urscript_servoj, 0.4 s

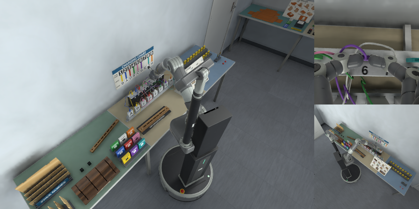R joints -9 42 -13 97 64 23 3, 789 48 159, 55 19 -81, 35 -93 2, 8, tips 0 -18 159, 30 101 173, 0 13 161, -30 103 172. Torso joints 796. Base. Camera -527 623 1442, 58 -29 -76, -45 -89 0
servoj([-0.1616, 0.7284, -0.2307, 1.6872, 1.1126, 0.4059, 0.0458])
rq_move(242)
set_thumb([0.000, -0.018, 0.159])
set_index([0.030, 0.101, 0.173])
set_middle([0.000, 0.013, 0.161])
set_ring([-0.030, 0.103, 0.172])
set_torso([0.796])
set_base([0.000, 0.000, 0.0000])

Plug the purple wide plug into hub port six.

servoj([-0.2024, 0.7573, -0.2706, 1.6670, 1.0650, 0.4029, 0.1075])
rq_move(255)
set_thumb([0.000, -0.002, 0.150])
set_index([0.030, 0.096, 0.176])
set_middle([0.000, -0.010, 0.146])
set_ring([-0.030, 0.095, 0.176])
set_base([0.000, 0.000, -0.0002])
